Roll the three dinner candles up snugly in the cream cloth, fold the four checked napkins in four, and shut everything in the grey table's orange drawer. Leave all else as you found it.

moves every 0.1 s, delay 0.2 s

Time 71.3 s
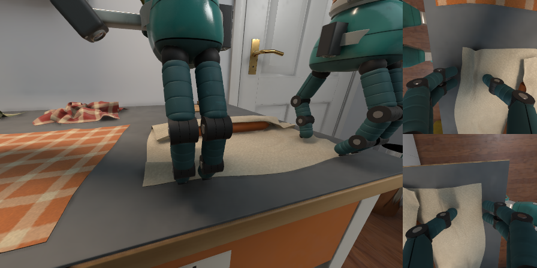C520 R544518300501600498528498404042t500470646i512529647m488529647e616478296 L496518286501600498473502596042t500530645i512471647m488471647e421464296 E488520

L500502500501500500500
R500500500500500500500 L500501500
hold
hold
hold
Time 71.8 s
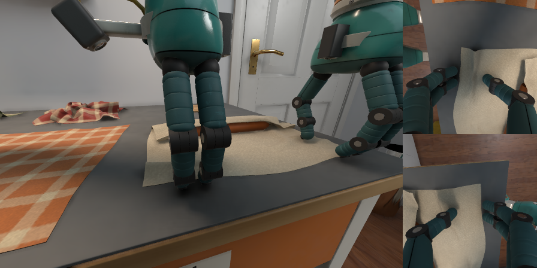C520 R546519294500600498525498403042t500470646i512529647m488529647e614492289 L497520281501600499475501597042t500530645i512471647m488471647e423465292 E488520

R500501500 L500501500
Re501498497 Le500497499
R500501500e502495494 Le499494498
Re503493492 L500501500e499493497
Re503492490 Le499492496
Re503490489 Le499490495
Re503489489 Le500489495
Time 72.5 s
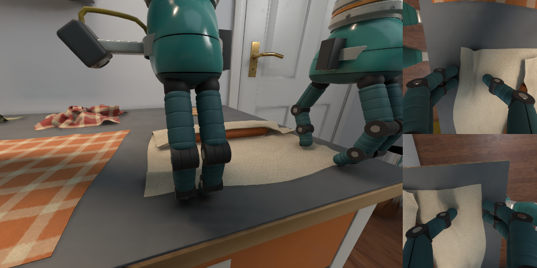C520 R549525298500600498526498404042t500470646i512529647m488529647e618495292 L501526285501600499473501596042t500530645i512471646m488471647e426468293 E488520

Re503489489 Le500489495
Re503489489 Le500489494
R501500500e502489490 L500500500e500490494
R500499500e502491493 L500499500e500492495
R500499500e501494496 Le500494497
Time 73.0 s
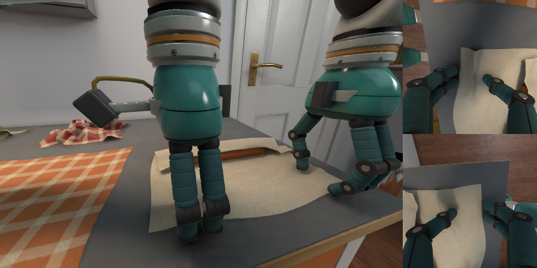C520 R545534296501600498527498404042t500470646i512529647m488529647e616498285 L497535282501600499473501596042t500530645i512472646m488471647e422472288 E488520

Re501497498
hold
hold
R500500500501500500500
R500501499e504493500 L500499501501500501500
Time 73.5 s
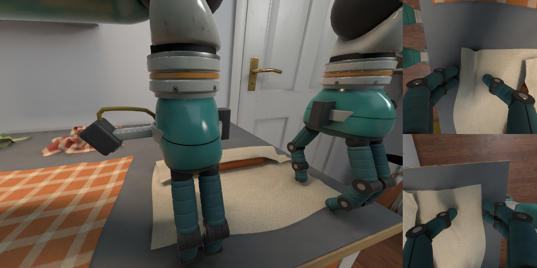C520 R546541293500600498526498403042t500470646i512529647m488529647e617503279 L498542279501600499474501597042t500530645i512472646m488471647e423476285 E488520

R500502498502500500500e505490500 L500500501
R500502499e505491500
Re503495501
R500500500
R500500499500499501500
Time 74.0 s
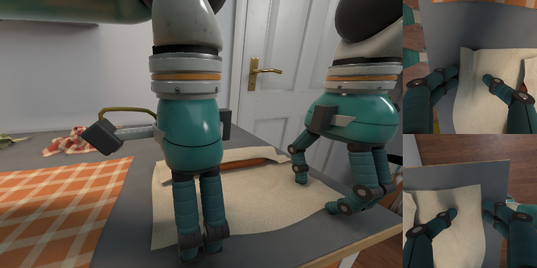C520 R546540297500600500526500403042t500470646i512529647m488529647e618497284 L498540284500600500474500596042t500530645i512472646m488471647e423473289 E488520

hold
R500500500500500500500
Rt500501500i500499500
R500500501t500505499i500497500m500497500 L500500501t500497500i500503500m500503500
R499500502t500508498i500494499m500494499e501493502 L500500502t500493499i500505499m500506499
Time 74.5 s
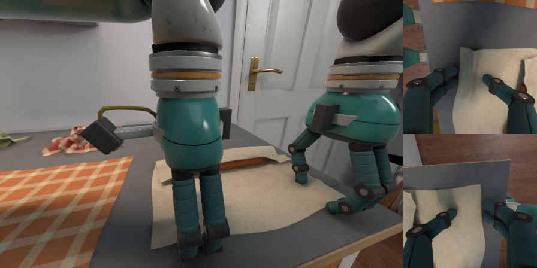C520 R546542292500600500526500404042t500470646i512529647m488529647e619499279 L498542280500600500474500597042t500530645i512472646m488471647e423476285 E488520

R499500503t500513497i500490498m500490498e501490503 L500500503t500488497i500509498m500510498
R500500503e502491503 L499500502t500488497i500510498m500510498
R499500502t500508499i500493499m500493499e501495502 L499500502t500490497i500509498m500509498
R499500502t500496502i500503501m500503501 Lt500503502i500498501m500498501
Rt500493503m500503502 L500500502t500507503i500495502m500495502
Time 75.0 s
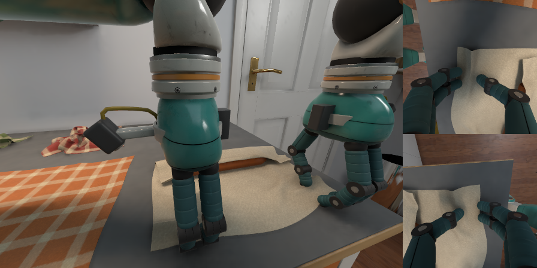C520 R545540295500600500527500404022t500482643i512520645m488521645e619494282 L497540282500600500473500596023t500520643i512479645m488480645e423474286 E488520

R500501501t500495502i500502502m500502502 L499501502t500506503i500496502m500496502
R500500502i500500501 Lt500499500i500501500m500501500
R500500503t500501500i500498500m500497500 L500500502t500498501i500502501m500502501
Rt500505499i500497499m500496499 L500500502t500498500i500502500m500502500
R499500502t500511497i500493498m500492498 L500500502t500493498i500505499m500505499
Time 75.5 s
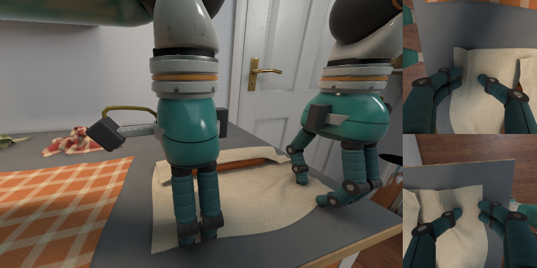C520 R546540298500600500527500404026t500478645i512521647m488522647e619493285 L497540286500600500474500596025t500521645i512479646m488480646e423473289 E488520

R499500502t500515494i500489496m500489496 L499500502t500499500i500501500m500501500
R499500502t500513495i500489497m500489497 L499500502t500496499i500503499m500504499
R499500502t500509497i500492498 L499500502t500500501i500501501m500501501
Rt500501501i500497500m500498500 Lt500499500i500501500m500502500
R500500502t500500502i500499501m500499501 L500500502t500494498i500505499m500505499
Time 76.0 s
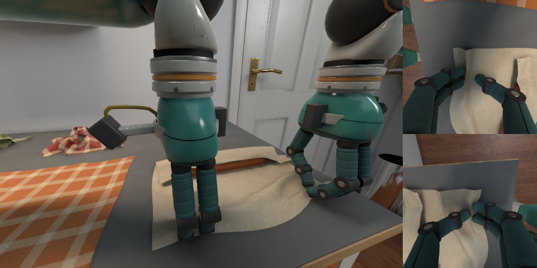C520 R544540297500600500526500403000t500494640i512510643m488510643e617493282 L495539284500600500475500597017t500517644i512483646m488483646e421473287 E488520

R500500502t500501500i500498500m500498500 Lt500497500i500504500m500504500
R499500502t500506498i500495499m500494499 L499500502t500498501m500504500
R499500502t500507497i500494498m500494498 L499500502t500499502i500503501m500503501
R500500502m500494498 L499500502t500497501i500504501m500504501
R500500502t500506498i500494498 L500500502t500496500i500504500m500504500
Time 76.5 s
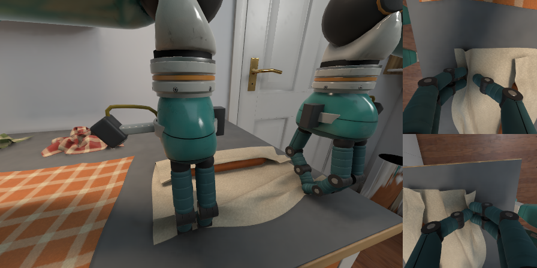C520 R543540298500600500526500403000t500496641i512507643m488507644e616493282 L495539285500600500475500597010t500513644i512486646m488487646e421473287 E488520

Ri500493498m500496499 L500501502t500495500i500505500m500506500
R500500501m500496499 Lt500495500i500506500m500506500
Rt500506498m500495499 Lt500495500m500505500
Ri500494498m500494498 L499501501t500495500i500506500m500506500
Rt500506498i500494498m500493498 L499501501t500495500i500506500m500506500
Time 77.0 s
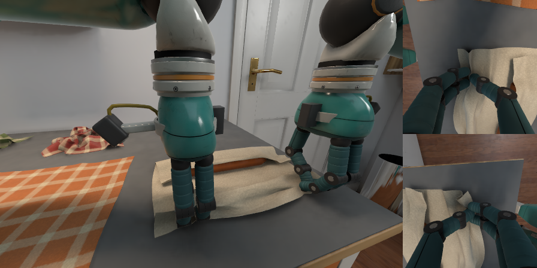C520 R545540301500600500527500404000t500499641i512504644m488505644e618494286 L497540288500600500474500596000t500507645i512492647m488494647e422473288 E488520

Rt500506497m500493497 Lt500498499i500503499m500503499
Rt500506497i500493497 Lt500490495i500508496m500509496
Rt500507497m500493497 Lt500484492i500513494m500514493
Lt500481490i500516493m500516492
hold
Ri500493497
hold
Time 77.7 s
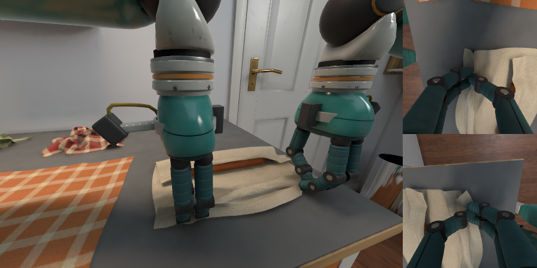C520 R545540301500600500527500404000t500501641i512503644m488503644e618494286 L497540289500600500474500596000t500505646i512495648m488495648e422473288 E488520

hold
R500499500 L500499500
R499496500t500507496i500492497e501492503 L500497500
R499493500m500493497e502487504 L500493500
R500491500e502487504 L500491500
R501490500e501490503 L500490500
R500490500 L500490500
R500490501 L500490500
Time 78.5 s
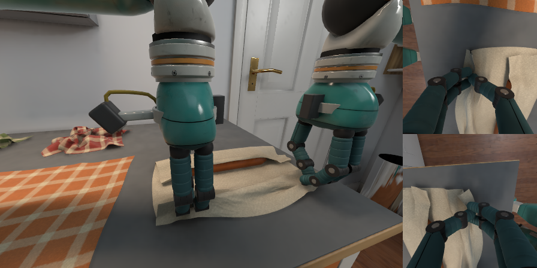C520 R544537298500600500527500404000t500501641i512503645m488503644e618490285 L496537286500600500473500596000t500505646i512495648m488495648e421472285 E488520

R500491500 L500491499
R500492500m500492496 L500492500
R500494500 L500494500
hold
R500499500 L500499500
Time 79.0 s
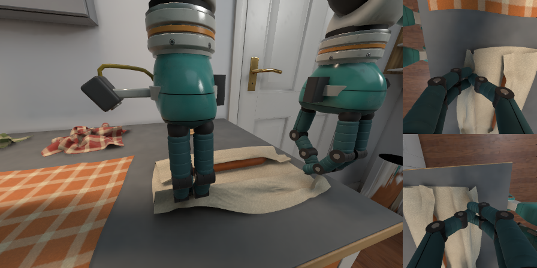C520 R545534297500600500526500404000t500501641i512503645m488503644e618488284 L496534284500600500474500597000t500505646i512495648m488495648e422471285 E488520

Rt500503499i500495498m500496499
Rt500497502i500501501m500501501
Rt500495502i500502501m500503501
Rt500493502i500504501m500505501
Rt500484503i500512502m500513502
R500501500t500476503i500520501m500521502
R500501500499500500500t500476502i500521501m500521501
R501501500t500485500i500515500m500514500
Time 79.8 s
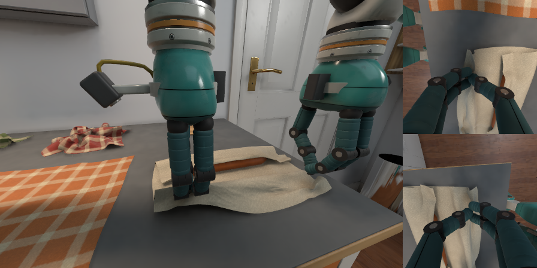C520 R545533297500600500526500404000t500493644i512508646m488508646e618488284 L496533284500600500474500597000t500505646i512495648m488495648e422470285 E488520

R501501500
R501502500i500503500
R501502500499500500500i500500499
R501502501t500501500m500499499
R501502501
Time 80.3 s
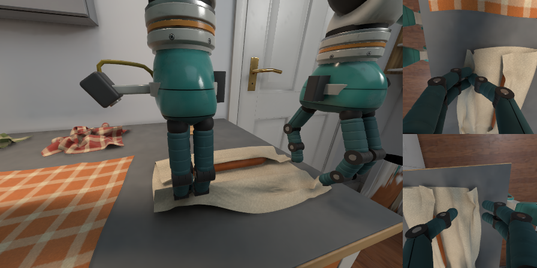C520 R545534297500600499526499404041t500470645i512529647m488528647e618488284 L496533284500600500474500597000t500505646i512495648m488495648e422470285 E488520

R501502500
R500502500499500500500
R500503500
R500505500
R500507500
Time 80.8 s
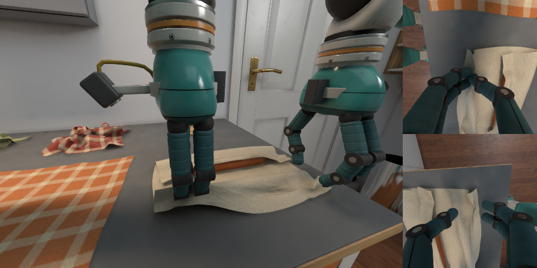C520 R546535297500600498526498404039t500471645i512528646m488527646e618488284 L496533284500600500474500597000t500505646i512495648m488495648e422470285 E488520

R500509500
R500509500
R500509500
R500508500
R500506500
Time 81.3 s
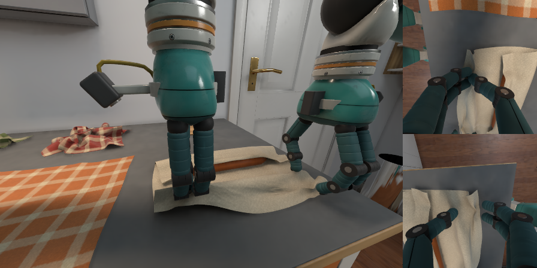C520 R546539297500600497527497404039t500471645i512528646m488527646e619490283 L496533284500600500474500597000t500505646i512495648m488495648e422470285 E488520

R500504500
R500503500
R500503500
hold
hold
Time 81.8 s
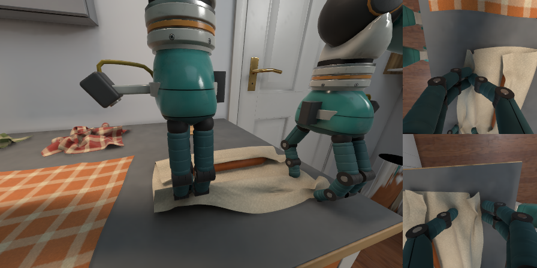C520 R546542297500600498526498404039t500471645i512528646m488527646e619492282 L496533284500600500474500597000t500505646i512495648m488495648e422470285 E488520

R500501501
R500501502t500503500i500498500m500498500
R500501502t500502500i500497500m500497500
R500501502t500502500
R500501502t500507499i500494499m500494499
R500501502t500501501i500499500m500499500
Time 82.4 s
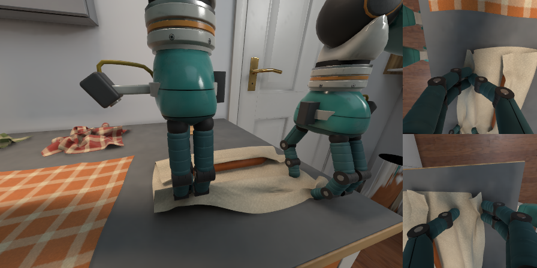C520 R545542298500600498526498404034t500474645i512526646m488526646e618492282 L496533284500600500474500597000t500505646i512495648m488495648e422470285 E488520

Rt500505499i500496499m500496499
R500501501t500510497i500491498m500492498
R499501502t500514495i500488497m500488497
R499500502t500512496i500490497
R499500502t500508497i500492498m500492498
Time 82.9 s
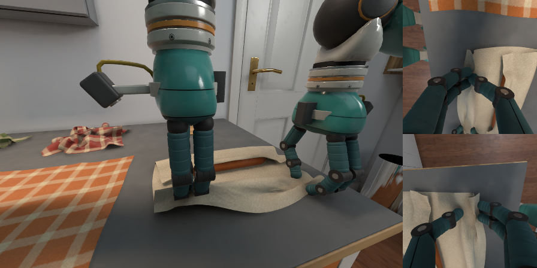C520 R545542299500600498526498404018t500483643i512518645m488518645e618492283 L496533284500600500474500597000t500505646i512495648m488495648e422470285 E488520

R500500502t500505499i500494499m500494499
R500500502t500504500m500495500
R500500502t500504500i500496500m500496500
R499500502t500504500i500496500m500496500
R499500502t500504499m500496499
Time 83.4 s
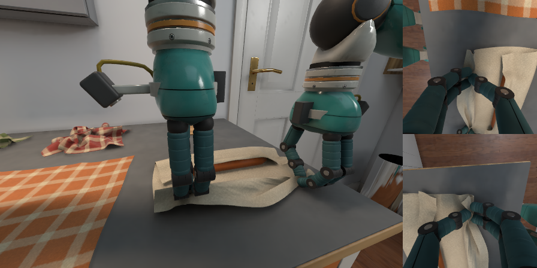C520 R545542300500600497527498404000t500494640i512508643m488508643e618492283 L496533284500600500474500597000t500505646i512495648m488495648e422470285 E488520

Rt500506498i500495499m500494498
R500500502
Ri500494498m500494498
R499500502t500507497
Rm500493498
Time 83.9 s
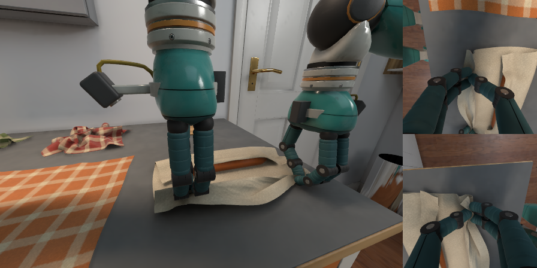C520 R545542301500600497527498404000t500495641i512507644m488507644e617492284 L496533284500600500474500597000t500505646i512495648m488495648e422470285 E488520

Ri500494498
R500500501
Rt500508497i500493498
hold
Rm500493497
Rt500509496i500492497m500492497
R501500498
R501499496m500491497
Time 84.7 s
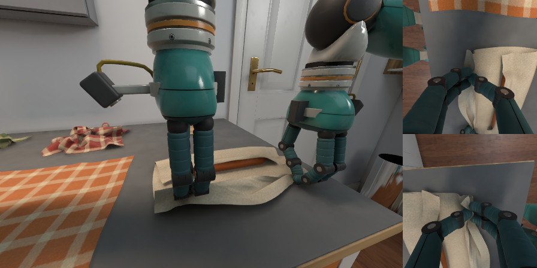C520 R544542301500600497527498404000t500495642i512507645m488507645e617492284 L496533284500600500474500597000t500505646i512495648m488495648e422470285 E488520

R501499495
R501499495
R501499495t500503498i500498498m500498498
R501500496t500491502i500508501m500508501
R502500496499500499500t500482503i500516502m500516502
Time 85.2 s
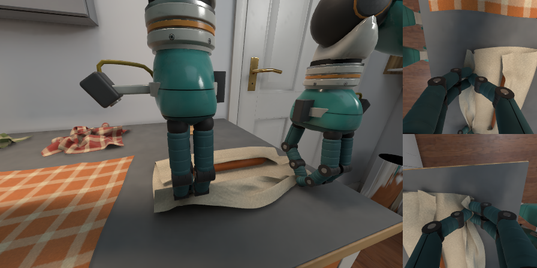C520 R545541299500600498526498404000t500495643i512506645m488506645e618492283 L496533284500600500474500597000t500505646i512495648m488495648e422470285 E488520

R502500495498500499500t500481503i500516502m500516502
R501500494t500488502
R501500494498500500500t500495500i500504500m500504500
R501500495t500499500
R502500496
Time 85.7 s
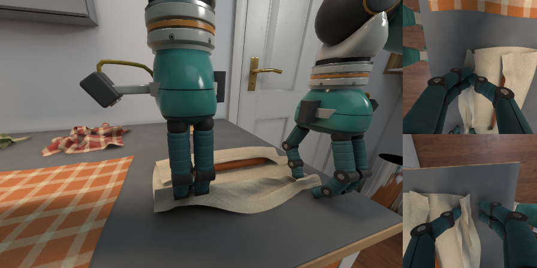C520 R545540298501600496527495404029t500476646i512522647m488522647e618490285 L496531286500600500473500596000t500505646i512495648m488495648e421468285 E488520

R501500496499500499500
R501500496
R501498497
R501496498
R500493498
